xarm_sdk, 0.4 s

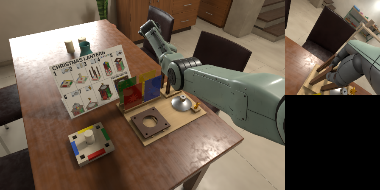R 730 396 213, 0 0 -100, 79 -61 0, 2, tips 19 41 148, 22 72 150, 8 52 85, -13 48 76. Base. Camera -152 191 809, 68 26 -69, 37 -93 1
arm.set_servo_cartesian([730.4, 395.9, 213.4, -180.0, -0.1, 52.7])
arm.set_gripper_position(11)
arm.move_thumb(19.4, 41.4, 148.1)
arm.move_index(21.9, 72.0, 149.8)
arm.move_middle(8.3, 52.1, 85.3)
arm.move_ring(-13.1, 48.3, 75.6)
base.move(0.0, 0.0, 0.0)

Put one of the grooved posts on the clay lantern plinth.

arm.set_servo_cartesian([706.5, 455.2, 241.0, -179.9, -0.1, 58.2])
arm.set_gripper_position(0)
arm.move_thumb(22.3, 64.4, 139.6)
arm.move_index(25.3, 50.1, 141.1)
arm.move_middle(8.3, 52.2, 78.7)
arm.move_ring(-13.2, 49.6, 70.5)
base.move(0.2, 0.0, 0.0)
